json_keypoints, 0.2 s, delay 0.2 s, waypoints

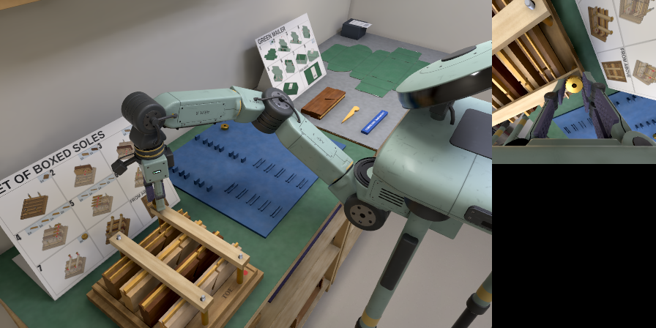R 636 368 171, 0 0 -100, 89 -46 0, 28. Base. Camera 92 779 831, 44 -63 -64, -80 -59 3
{"arm": {"points": [636.2, 368.3, 291.5, 614.8, 379.4, 171.4, 657.7, 357.1, 171.5]}, "base": [0.0, 0.0, 0.000]}

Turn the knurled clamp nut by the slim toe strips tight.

{"arm": {"points": [636.2, 367.5, 291.3, 632.5, 388.0, 171.3, 640.2, 347.0, 171.4]}, "base": [-0.7, 0.1, 0.000]}
